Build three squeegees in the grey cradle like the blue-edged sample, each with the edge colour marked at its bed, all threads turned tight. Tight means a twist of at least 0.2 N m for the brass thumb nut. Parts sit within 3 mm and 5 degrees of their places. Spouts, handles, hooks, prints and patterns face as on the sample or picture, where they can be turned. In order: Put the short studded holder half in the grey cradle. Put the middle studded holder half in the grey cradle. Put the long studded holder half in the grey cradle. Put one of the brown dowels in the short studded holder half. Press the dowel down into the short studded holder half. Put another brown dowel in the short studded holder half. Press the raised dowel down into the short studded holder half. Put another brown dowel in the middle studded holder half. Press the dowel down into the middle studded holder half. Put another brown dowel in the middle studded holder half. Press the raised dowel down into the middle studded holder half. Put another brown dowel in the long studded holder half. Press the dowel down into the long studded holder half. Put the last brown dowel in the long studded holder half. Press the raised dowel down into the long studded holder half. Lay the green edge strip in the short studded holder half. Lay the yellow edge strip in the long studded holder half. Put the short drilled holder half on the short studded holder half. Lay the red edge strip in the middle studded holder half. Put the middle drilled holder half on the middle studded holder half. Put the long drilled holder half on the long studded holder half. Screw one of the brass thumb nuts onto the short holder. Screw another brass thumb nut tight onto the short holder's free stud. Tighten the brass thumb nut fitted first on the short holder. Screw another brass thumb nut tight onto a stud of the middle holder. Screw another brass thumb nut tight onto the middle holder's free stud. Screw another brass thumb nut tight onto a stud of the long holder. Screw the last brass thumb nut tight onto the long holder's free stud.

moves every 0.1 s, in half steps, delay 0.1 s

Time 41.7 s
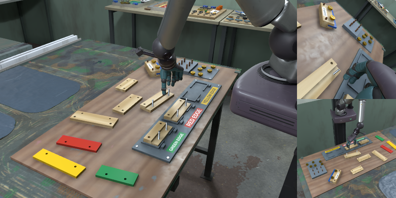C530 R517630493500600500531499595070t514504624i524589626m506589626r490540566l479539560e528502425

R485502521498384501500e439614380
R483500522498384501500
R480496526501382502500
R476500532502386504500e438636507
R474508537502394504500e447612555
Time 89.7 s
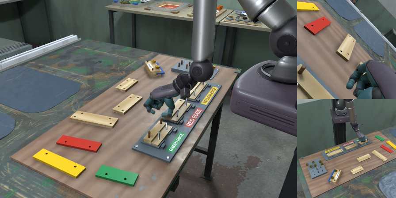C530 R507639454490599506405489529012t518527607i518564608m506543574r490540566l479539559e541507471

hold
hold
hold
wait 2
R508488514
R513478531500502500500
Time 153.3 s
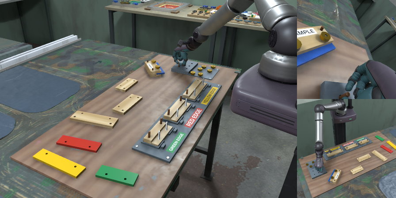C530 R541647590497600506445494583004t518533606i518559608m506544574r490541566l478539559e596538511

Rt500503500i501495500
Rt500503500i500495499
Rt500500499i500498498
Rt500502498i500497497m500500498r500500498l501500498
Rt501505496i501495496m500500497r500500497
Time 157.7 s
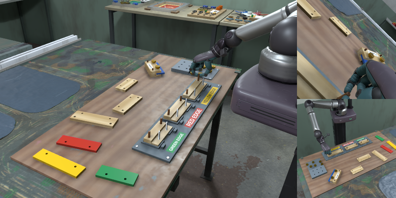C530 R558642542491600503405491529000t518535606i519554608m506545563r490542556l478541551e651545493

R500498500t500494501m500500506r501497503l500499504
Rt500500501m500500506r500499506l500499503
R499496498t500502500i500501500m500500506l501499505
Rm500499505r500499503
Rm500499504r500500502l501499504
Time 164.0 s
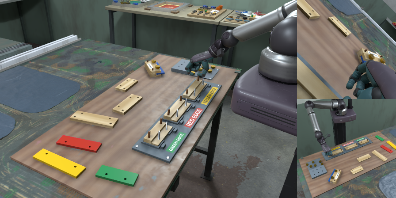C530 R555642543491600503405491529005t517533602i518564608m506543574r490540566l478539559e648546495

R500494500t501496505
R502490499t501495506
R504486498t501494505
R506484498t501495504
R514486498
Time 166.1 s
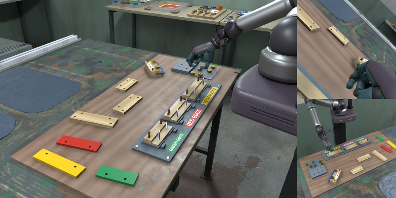C530 R555630537491600503405491529010t517529606i518565608m506543574r490540566l478539559e649534490

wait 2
Rt501498504i499503506m500500505
Rt501489513i500517515m499504521
Rt500474518i500532517m498525543
Rt499465512i506533509m499548543
Ri505522501m500557528
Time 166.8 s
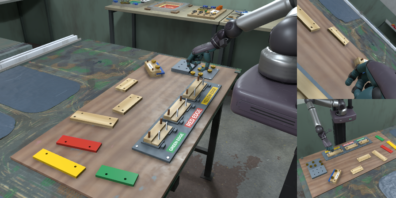C530 R555630537491600503405491529033t518518620i517583624m505548598r490540566l478539559e649534490

Rt498483499i505509499m502539509
Rt498493499i502504499m502519500
Rm501506499
Rt499499500
R498498494t499505501i501492501m500494500
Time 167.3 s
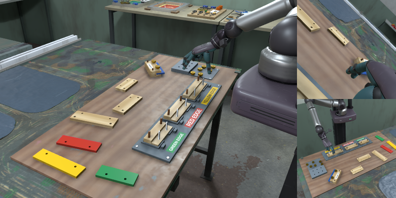C530 R555630537491600503405491529096t516488623i523606624m506605625r490540566l478539559e649534490

R490498480t500512501i501485501m500488500
R477498462500498500500t500514501i500486501m500488500
R461500434500492500500i500488500m500488500
R447500410500486500500t500506500i500489500m500488500
R437500390499478498500i500496500m500490500
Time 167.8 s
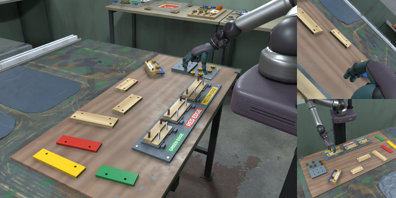C530 R552630532491600502404491528074t515501626i524590626m506592625r490540566l478539559e647531491

R430498380501470497500t500502498i500496500m500495500
R428500374501462497500t500501500i500499500m500499500
R428500374499456498500t500504501i500495500m500497500r500500499
R428500374499454498500t500505500i500499500m500499500r500500501
R428500374499454498500t500503500m500499500
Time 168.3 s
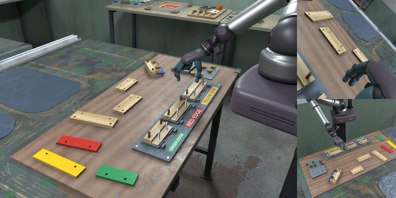C530 R539630509492600501401492507062t515506625i524582626m506583625r490540566l478539559e636524495

R427500372499454498500t500502499r500500501
R427500372501454497500e407492537
R428500374501454497500t500505500i500497500m500497500r500500499e397492534
R428498374501454497500t500502500i500501500m500501500e387492530
R430500373501454497500i500501500m500501500e376492524
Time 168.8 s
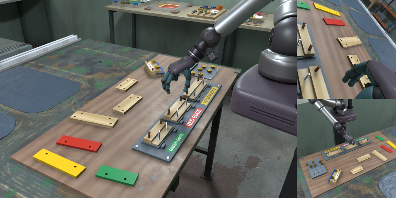C530 R525630484494600499403494475056t515510624i524581626m506581625r490540566l478539559e619521502

R430500373499454498500e371494517
R430500373499454498500e366500513
R428498374501454497500e365504504
R428498374501454497500e363512499
R427498372502454499500e364518492
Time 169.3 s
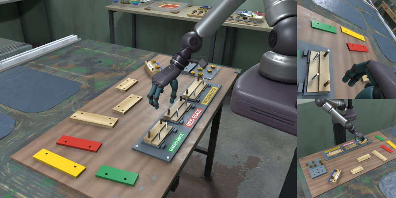C530 R511630459497600498416496446055t515512624i524582626m506582625r490540566l478539559e593520505

R430500373502454499500e366526487
R430500373502454499500
R430500373502454499500
R430498373502454499500
R430500373502456499500
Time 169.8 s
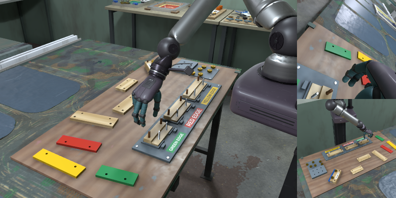C530 R496630434499600499437498422055t515512624i524582626m506582625r490540566l478539559e566525502

R430498373502456499500
R430500375502462499500
R430500375500468500500e389552436
R436508384500476500500e397546430
R445516395500484500500e410542431
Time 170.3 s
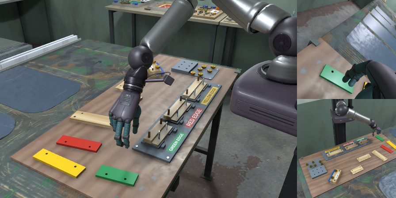C530 R482631409500600500462500408055t515512624i524582626m506582625r490540566l478539559e541534491

R459528424e433536444
R476532454e455530460
R491526478e476522480
hold
R501504497
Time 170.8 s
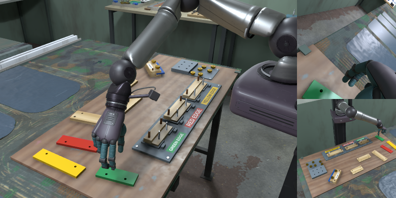C530 R474636394501600500469501405055t515512624i524582626m506582625r490540566l478539559e529541481

hold
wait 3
R503498503
R505498502
hold
hold
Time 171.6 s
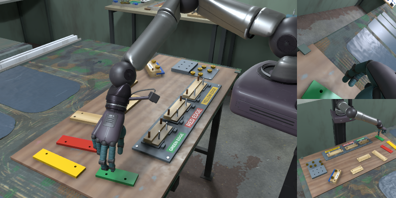C530 R474636394500600500468500405055t515512624i524582626m506582625r490540566l478539559e528542481

hold
R504520500
R504542500
R504564500
R504570498
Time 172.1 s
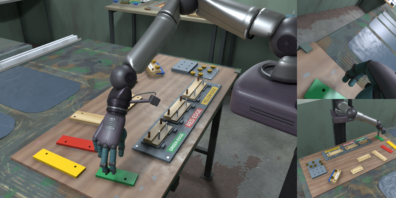C530 R474640394500600500468500405055t515512624i524582626m506582625r490540566l478539559e528543480

R504562498
R504548500
R503528501
hold
hold
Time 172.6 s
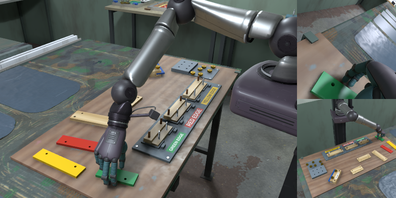C530 R474651394500600500468500405055t515512624i524582625m506582625r490540566l478539559e526550479

hold
Rt500505500i500495500m500495500
hold
hold
Rt500505500i500495500m500495500
Ri500495500m500495500
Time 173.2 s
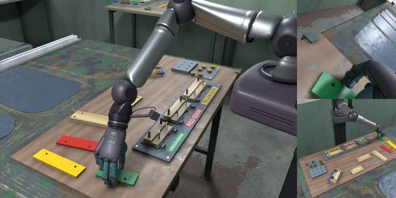C530 R474651393500600500468500405049t515514624i524579626m506577625r490540566l478539559e525551479

Rt500504500i500494500
Rt500504500i500494500m500495500
Rt499500500i500494500m500501500
Ri500494500m500501500
Ri500493500
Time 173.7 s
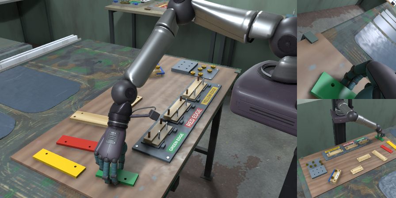C530 R474651393500600500468500405042t515516625i524574626m506573625r490540566l478539559e525551479

Rt500502500i499497500m500499500
Rt501507499i499496499m500497499
Rt501512498i499495498m500495498r500500497l501500497
Rt501513498i499493498m500495498
R503490503m500495499r500500497
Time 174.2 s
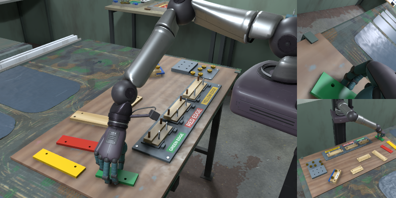C530 R474651393500600499468500405040t515518624i524573626m506573625r490540565l479539559e526551479

R503470501i499492499m500494499r500500497l501500498
R505438502l500500498
R509404507r500500497l500500498e523440514
R523394523500516500500r500500497l500500498e543400521
R543406547500544500500e556348498
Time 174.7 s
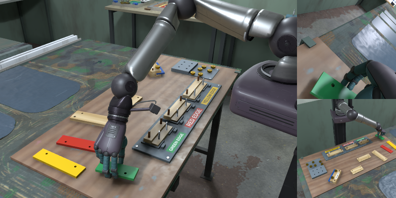C530 R475643394500600500468500405039t515518624i524572626m506572625r490540560l479539555e527545480

R560436561500568500500r500501498l500501498e554298447
R568466563500580500500
R564484560499582498500
R560490566500590500500r499501499l500501499
R560490577499602503500
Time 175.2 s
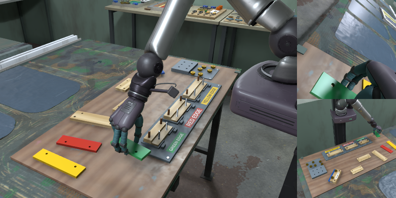C530 R485632404501600500434501425039t515518624i524572626m506572625r490541558l479540552e535509466

R564488586502612504500
R567490593503618503500r500501499l500501499e518450351
R573492595505618502500
R576498594504618500500
R579504590504608500500
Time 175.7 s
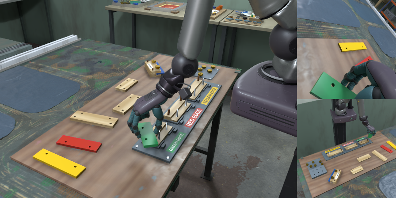C530 R497630419500600498401500490039t515518624i524572626m506572625r490542556l478542551e539492432

R579510584504592498500
R568520569504564498500
R551530550502536499500
R532530530
R517522515
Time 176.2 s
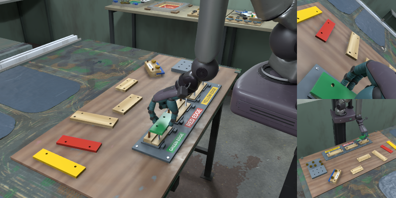C530 R511632435499600500411499546039t515518624i524572626m506572625r490542556l478542551e537493423

hold
hold
hold
hold
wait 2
R502500499
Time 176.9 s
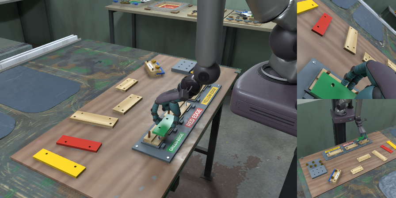C530 R512635437500600500412500548039t515518624i524572626m506572625r490542556l478542551e534496425

R502500499503500501500
R502504499
R502506499
R502510499
R502510499
R503512501
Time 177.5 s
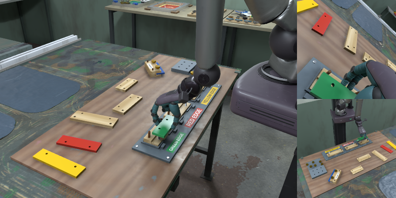C530 R512636437499600501412499548039t515518624i524572626m506572625r490542556l478542551e533498424

R504512500
R503512501
R503510501
R503510501
R503512501
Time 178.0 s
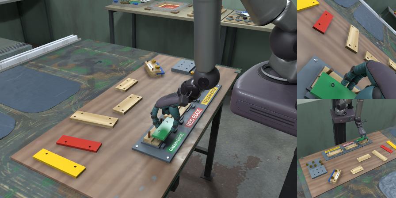C530 R512639437499600501412499548039t515518624i524572626m506572625r490542556l478542551e530501424

R502512499
R502512499
R504512498
R504510500
R503508501
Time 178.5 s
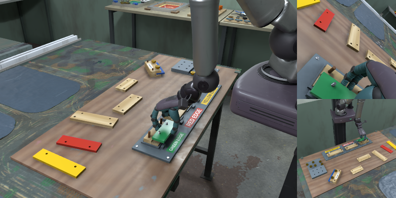C530 R512642437499600501412499548039t515518624i524572626m506572625r490542556l478542551e527504424

hold
hold
hold
Ri500494499m499495499r500501500
Rt501505499i500497499m500498499
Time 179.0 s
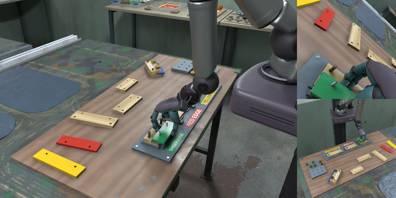C530 R512643437499600501412499548039t515518624i524572626m506572625r490542556l478542551e526505424

Rt500499500i500501500m501500500r500499500
Rt500498500i500502500m500502500r500499500
Rt500496500i500504500m500505500
Rt500492500i500511500m500510500r500499502l500499502
Rt500495500i500509500m500508500r500499504l500499503
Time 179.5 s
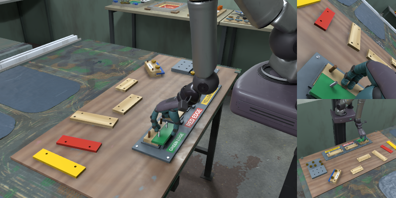C530 R512643437499600501412499548047t515514624i524575626m506576625r490542556l478542551e526505424

Rl501498506
Rr500499506l501499503
R502496499t500501500l501498504
Rr500500504l501499503
R502484499r500500502
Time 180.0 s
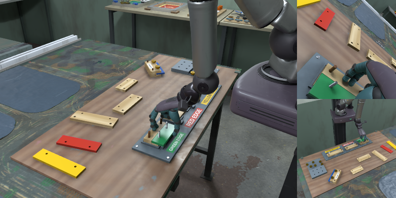C530 R512643437499600501412499548057t515510624i524583626m506583625r490540564l479539557e526505424

R502468499r500500502l500500502
R482448494500498500500
R454430484500494500500
R421436472500476500500
R393454462500454500500
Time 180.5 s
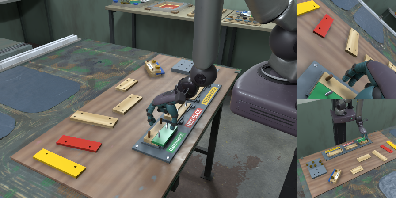C530 R508635435499600501411499546057t515511624i524583626m506583625r490540566l479539559e533497423

R376478457500434500500
R366490454500420500500
R364496455500414500500
R364498455498410501500
R364498455498410501500
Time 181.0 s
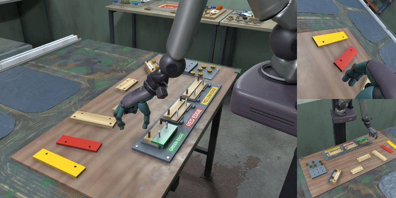C530 R483631426500600501400500500057t515511624i524583626m506583625r490540566l479539559e536494430

R362498456498410501500
R360496457498410501500
R357494460499412503500
R355490463499414503500e466710657
R354488468497416503500e453718589
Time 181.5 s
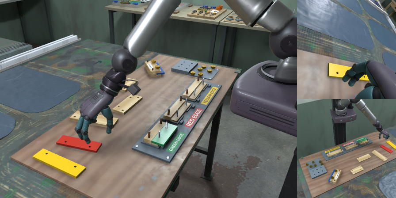C530 R456632415501600501419502441057t515511624i524583626m506583625r490540566l479539559e530513463

R365496468496428502500e441700518
R379510466496444502500e433664459
R408526471498466501500
R440534482498482501500
R470532491
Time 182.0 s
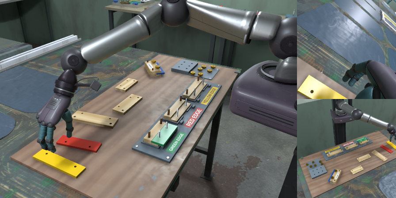C530 R430633408501600501450501413057t515511624i524583626m506583625r490540566l479539559e518549468

hold
hold
hold
hold
R502502499t500501500i500499500m500499500
R502518499
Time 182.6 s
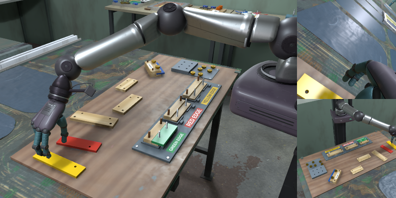C530 R428636407500600500452500412057t515511624i524583626m506583625r490540566l479539559e516556463

R502540499
R502560499
R502568499
R504562498
R504546500
